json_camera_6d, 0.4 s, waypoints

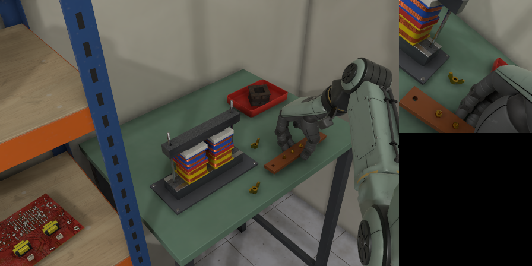R 233 36 942, 5 79 61, -63 -44 63, 29, tips 19 30 149, 31 78 150, 8 78 150, -13 49 80. Base. Camera 1440, -6 -79 -61
{"arm": {"position": [0.233, 0.036, 0.942], "rotation": [-0.771, 0.422, -0.477, -0.635, -0.444, 0.632], "gripper": 0.029, "thumb": [0.019, 0.030, 0.149], "index": [0.031, 0.078, 0.150], "middle": [0.008, 0.078, 0.150], "ring": [-0.013, 0.049, 0.080]}, "base": [0.000, 0.000, 0.000]}

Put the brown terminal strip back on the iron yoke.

{"arm": {"position": [0.231, 0.025, 0.933], "rotation": [-0.771, 0.422, -0.477, -0.634, -0.444, 0.633], "gripper": 0.012, "thumb": [0.021, 0.049, 0.144], "index": [0.030, 0.070, 0.147], "middle": [0.008, 0.070, 0.146], "ring": [-0.013, 0.049, 0.074]}, "base": [0.000, 0.000, 0.000]}
